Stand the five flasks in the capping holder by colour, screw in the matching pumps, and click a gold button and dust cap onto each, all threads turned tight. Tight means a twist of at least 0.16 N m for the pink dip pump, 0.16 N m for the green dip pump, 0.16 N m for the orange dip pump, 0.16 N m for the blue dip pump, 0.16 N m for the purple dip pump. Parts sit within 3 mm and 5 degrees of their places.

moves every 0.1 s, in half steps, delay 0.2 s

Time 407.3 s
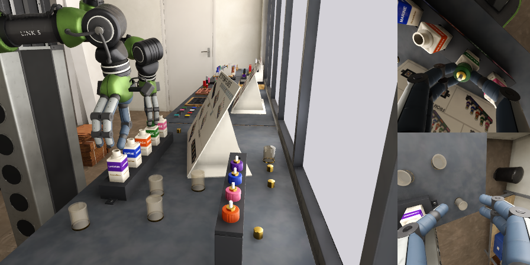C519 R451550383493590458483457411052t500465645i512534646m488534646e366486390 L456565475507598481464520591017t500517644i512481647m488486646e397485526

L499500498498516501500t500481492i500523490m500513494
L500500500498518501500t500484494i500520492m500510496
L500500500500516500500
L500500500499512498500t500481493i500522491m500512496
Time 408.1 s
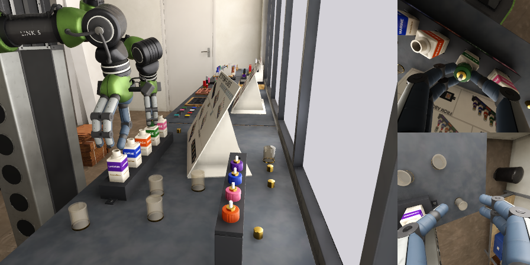C519 R451550383493590458483457411052t500465645i512534646m488534646e366486390 L456565475504598480477521595017t500517644i512480647m488486645e397485526

L499500498500506500500
L499500498500512500500
L500500500500516500500
L500500500500516500500
L500500500500516500500
L499500498499516498500
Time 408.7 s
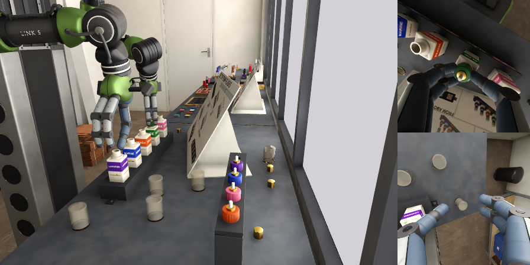C519 R451550383493590458483457411052t500465645i512534646m488534646e366486390 L456565475503598480483520596016t500517644i512480647m488487645e397485527

L499500498499516498500
L499500498499516498500i500526488m500512495
L499500498500516500500
L499500498500516500500
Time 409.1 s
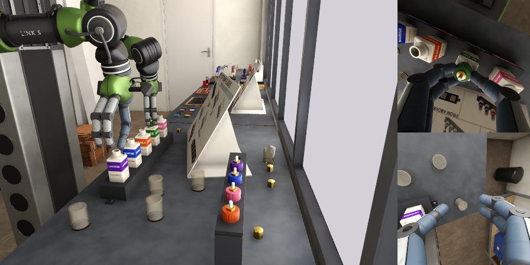C519 R451550383493590458483457411052t500465645i512534646m488534646e366486390 L456565475501598480492520598016t500517644i512480647m488487645e397485527

L497500500500514500500
L497500500497512500500
Li500527487m500509496
L497500500498506501500
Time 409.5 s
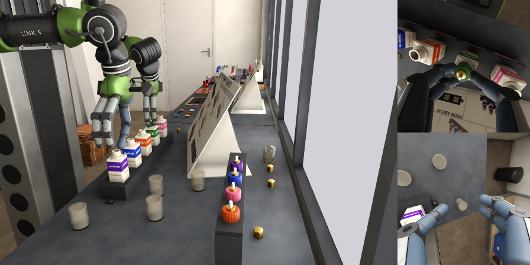C519 R451550383493590458483457411052t500465645i512534646m488534646e366486390 L456565475499598480498520598015t500517644i512480647m488489644e397485528

L497500500500506500500
L497500500500506500500t500479491i500528487m500507497
L497500500500508500500
L497500500500512500500
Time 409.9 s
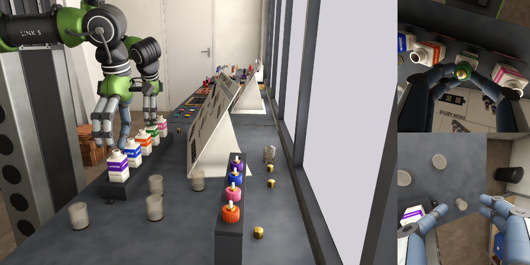C519 R451550383493590458483457411052t500465645i512534646m488534646e366486390 L456565475499598480502520598015t500517644i512480647m488490644e397485528

L497500500500514500500
L497500500500516500500
L497500500498516501500m500506498
L496500501498516501500
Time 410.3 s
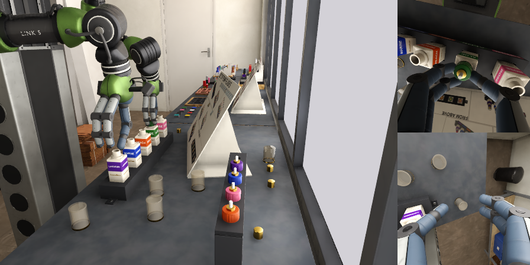C519 R451550383493590458483457411052t500465645i512534646m488534646e366486390 L456565475498598480508520598014t500516644i512480647m488490644e398485528

L497500502500516500500i500529486m500504499
L497500502500516500500
L496500501500516500500
L496500501500516500500
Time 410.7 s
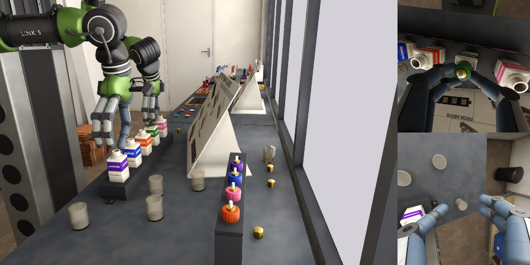C519 R451550383493590458483457411052t500465645i512534646m488534646e366486390 L457565475496598480517520596013t500516644i512479647m488491644e398485528

L496500501500514500500
hold
L496500501498508501500
L496500501498508501500t500480492i500531485m500502500
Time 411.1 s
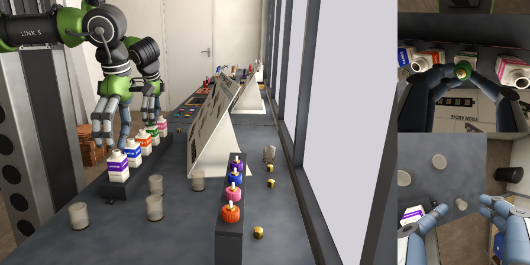C519 R451550383493590458483457411052t500465645i512534646m488534646e366486390 L457565475494598481524520595013t500516644i512479647m488492644e398484529

L497500500500500500500
hold
hold
hold
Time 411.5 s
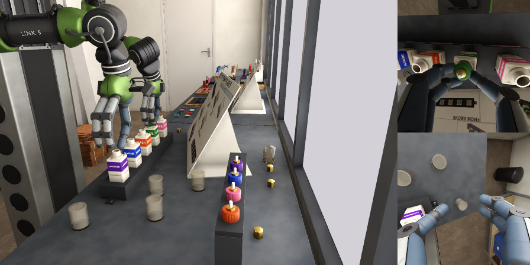C519 R451550383493590458483457411052t500465645i512534646m488534646e366486390 L457565475494598481524520595013t500516644i512479647m488492644e398485529

hold
Lt500482492i500528487m500501499
Lt500492497i500513495m500501500
Lt500501500i500499500m500499500
Lt500502500i500499500m500498500
L498500501t500503500i500498500m500497500
Lt500503500i500497500m500495501
Lt500510501i500492500m500483502
Lt500510501i500493499m500479502
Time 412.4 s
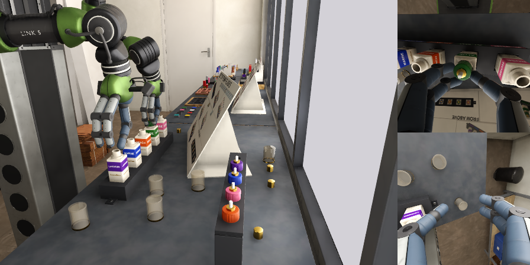C519 R451550383493590458483457411052t500465645i512534646m488534646e366486390 L457565475494598481524520595019t500519644i512476647m488490644e398485528

Lt500507501i500497500m500481502
Li500501500m500493501
Li500502500m500500501
Lm500503500
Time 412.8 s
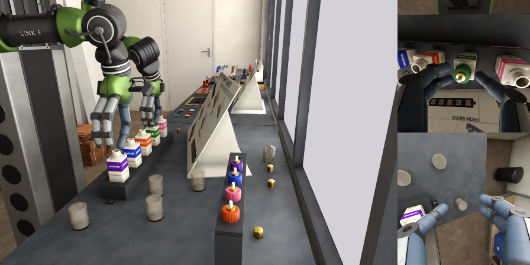C519 R451550383493590458483457411052t500465645i512534646m488534646e366486390 L457565475494598481525520595041t500529645i512470647m488470646e398484529

Rt500501500i500499500m500499500 L500498500
R516498501502504499500t500503500i500498500m500498500 L503480500500496497500
R538496502506508498500t500501500i500499500m500499500 L505456504501488492500
R572494505510516497500t500504500i500497500m500497500 L519422513502478486500
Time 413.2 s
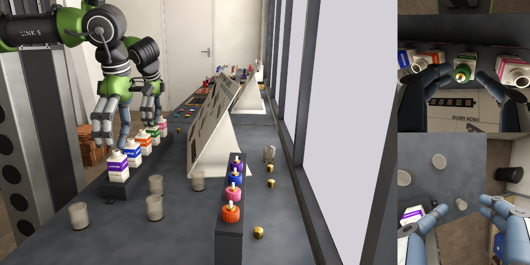C519 R452550383493590458482457411051t500466645i512533646m488533646e367486390 L457564475494598481524520595040t500529646i512472647m488472647e398484529

R602492508514522495500t500500501i500499500m500499500 L536396526503468480500
R627488509517530493500t500504500i500497500m500497500 L558380542504460475500
R645484509520536490500t500500501i500499500m500499500 L575378557503454473500
R652484509522542489500t500500499 L588386570502450472500
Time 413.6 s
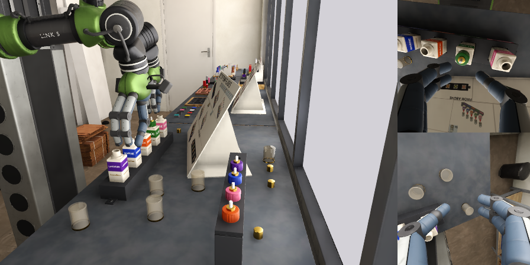C519 R466549384491593465471464411047t500468646i512531646m488531646e380491391 L462549478507598482511517598040t500529646i512472647m488472647e394483530

R655486509522546486500t500499500 L596394581501446470500
R653494510522548486500 L602406589498444470500
R651502512522548486500 L606418599496444471500
R641516514519546486500 L610432605495442472500
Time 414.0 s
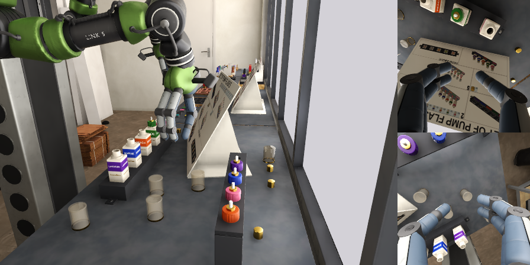C519 R492547386490597480447477418046t500468645i512531646m488531647e403494391 L478531491528595487484518597040t500529646i512472647m488472647e387484517

R627528515518542487500 L612446611492442476500
R597538511515534489500 L616458613489442478500
R565540508513524491500 L619472617486442481500
R534532505507516493500 L620488618483442483500
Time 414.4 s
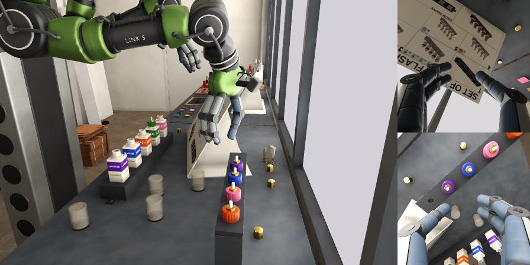C519 R516552389492600494426490434046t500468646i512531646m488531647e420493389 L500520511545589495454528584040t500529646i512472647m488472647e397489500

L618500619481444487500
L620514618477446492500
R496502501 L620528615476446498500
L620542608475448503500
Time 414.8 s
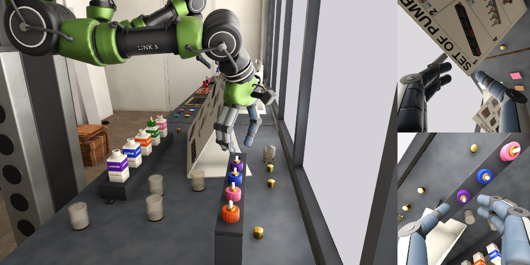C519 R519555389495600496422493437046t500468646i512531646m488531647e422492389 L518520528552586500435540564040t500529646i512472647m488472647e421494497

L621554603473450507500
L620568594471452511500
L618578588470454517500
L605584574471460518500
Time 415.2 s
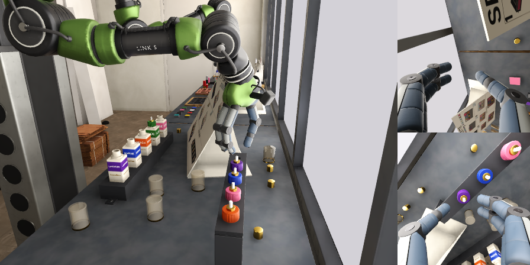C519 R519555389495600496422493437046t500468646i512531646m488531647e422493389 L539529546549587501418545536040t500529646i512472647m488472647e448491507

L591584560474466522500
L569578544477472519500
L545566529483478517500
L525548514487484512500
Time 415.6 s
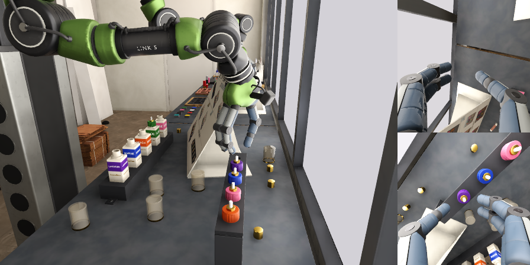C519 R519555390495600496422493437046t500468646i512531646m488531647e422493389 L556544557538592496408538510040t500529646i512472647m488472647e472479520

hold
hold
hold
hold
